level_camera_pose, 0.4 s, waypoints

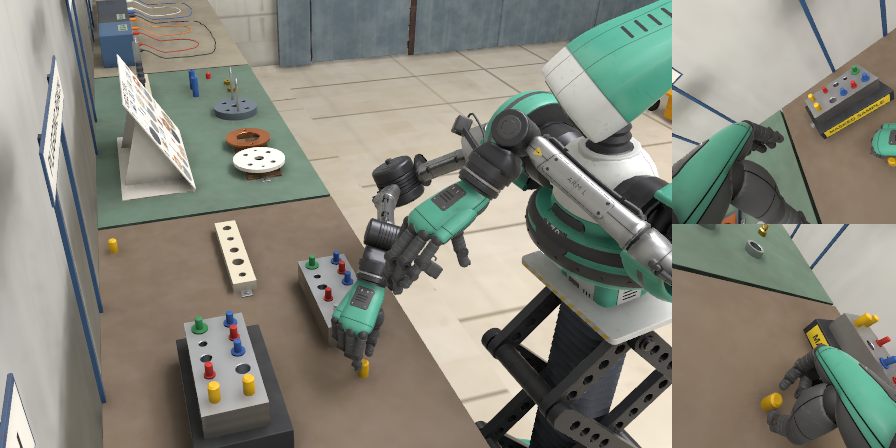R 53 839 923, 0 100 -2, -48 -1 -88, 16, tips 15 25 124, 15 68 126, 6 43 74, -10 40 66, -21 39 60. L 131 549 788, 0 100 0, 93 0 37, 96, tips 15 12 123, 21 -106 124, 4 -106 125, -13 -107 122, -28 -104 102. Base. Camera 880, 0 52 86, 100 0 0
R513710481500600498452499412016t500500500i500500500m500500500r500500500l500500500 L533637447500600500593500537096t500500500i500500500m500500500r500500500l500500500 B500500500

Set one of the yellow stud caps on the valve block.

R513713481500600498452498412005t500507500i501490500
